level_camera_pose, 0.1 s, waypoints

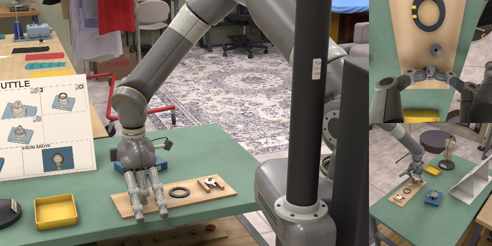R -135 660 1220, 1 100 -3, 35 -3 -94, 13, tips 0 -20 158, 30 124 157, 0 17 159, -30 125 157. Camera 678, -1 35 94, 100 2 0
R466665555501600497535497406013t500500500i500500500m500500500r500500500

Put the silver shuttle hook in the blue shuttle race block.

R466665555501600497536497407012t500503500m500498500
